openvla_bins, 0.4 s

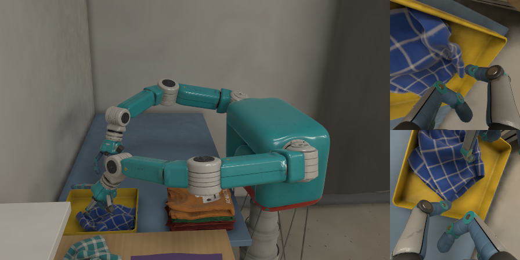R -323 160 1274, -19 98 3, -95 -19 24, 39, tips 0 -16 123, -17 0 79, 0 36 123, -98 0 106. L -340 263 1162, -51 73 45, -34 31 -89, 46, tips 0 29 123, -17 0 79, 0 -30 124, -98 0 106. Base. Camera 786, 4 -92 -38

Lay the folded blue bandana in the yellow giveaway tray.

128 128 128 128 128 128 71 128 128 128 128 128 128 128 123 128 129 128 130 128 128 128 128 128 128 92 128 128 128 128 128 128 128 128 128 128 128 128 128 128 128
